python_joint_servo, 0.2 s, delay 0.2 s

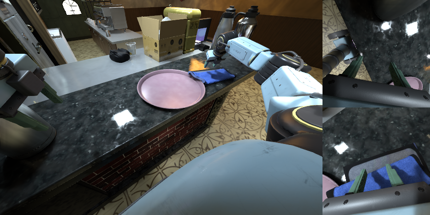R joints 65 72 -54 55 -114 65 11, 494 -734 1071, 42 -33 -85, -50 -86 8, 51. L joints 131 27 -113 111 -65 71 -46, 402 78 1194, 17 -6 -98, 85 -50 18, 71. Torso joints 363. Camera 87 -47 1397, 58 -40 -71, -57 -82 0
right.servo_j([1.135, 1.260, -0.950, 0.968, -1.981, 1.132, 0.197])
right.gripper.move(0.051)
left.servo_j([2.291, 0.475, -1.978, 1.936, -1.137, 1.233, -0.799])
left.gripper.move(0.071)
torso.move(0.363)

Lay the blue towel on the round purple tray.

right.servo_j([1.154, 1.117, -0.945, 0.906, -1.982, 1.120, 0.227])
right.gripper.move(0.059)
